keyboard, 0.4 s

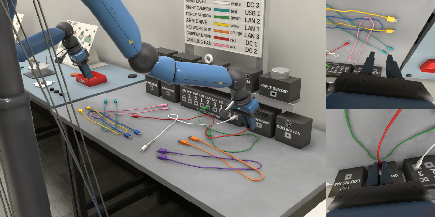R 295 596 1268, 32 91 28, -65 0 76, 11. L -362 479 1621, 29 94 18, -55 0 84, 34. Base. Camera 654, -2 38 93, 100 5 0

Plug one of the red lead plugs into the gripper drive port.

R> d6 f5 w5 x11
